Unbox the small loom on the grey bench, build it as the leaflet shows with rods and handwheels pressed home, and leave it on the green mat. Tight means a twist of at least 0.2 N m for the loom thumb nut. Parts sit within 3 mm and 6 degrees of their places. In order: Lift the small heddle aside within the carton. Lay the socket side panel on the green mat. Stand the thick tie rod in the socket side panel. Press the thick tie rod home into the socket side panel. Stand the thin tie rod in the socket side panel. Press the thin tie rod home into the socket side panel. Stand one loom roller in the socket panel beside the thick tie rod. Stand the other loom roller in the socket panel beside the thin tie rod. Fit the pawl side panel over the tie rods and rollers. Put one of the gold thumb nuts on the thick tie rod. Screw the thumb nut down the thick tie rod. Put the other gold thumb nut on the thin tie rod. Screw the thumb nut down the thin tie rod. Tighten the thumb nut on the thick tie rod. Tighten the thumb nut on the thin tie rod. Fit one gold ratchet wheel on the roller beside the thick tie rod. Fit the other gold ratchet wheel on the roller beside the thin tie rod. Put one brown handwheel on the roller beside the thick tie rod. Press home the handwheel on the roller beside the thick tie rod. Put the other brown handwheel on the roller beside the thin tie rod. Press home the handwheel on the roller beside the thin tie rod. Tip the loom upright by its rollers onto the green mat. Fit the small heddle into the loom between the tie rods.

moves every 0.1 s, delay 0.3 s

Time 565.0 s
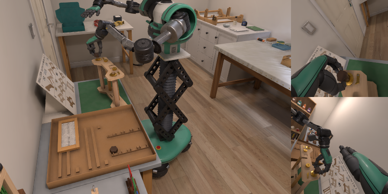C533 R415579597493589456481455413030t555604574i527644597m504654602r483645597l460623585e470570703 L419617563499600502590502456030t515477624i524431625m506433625r490457556l478458551e497586489

L502498500
hold
hold
hold
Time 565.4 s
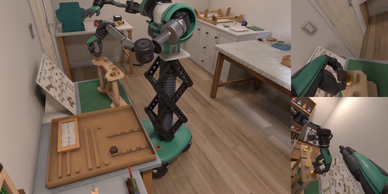C533 R415579597493589456481455413030t555604574i527644597m504654602r483645597l460623585e470570703 L419617563499600502590502456030t516477624i524431625m506433625r490457556l478458551e497586489

hold
L501500501
hold
L501501500t501486497
L501502500
L500503500
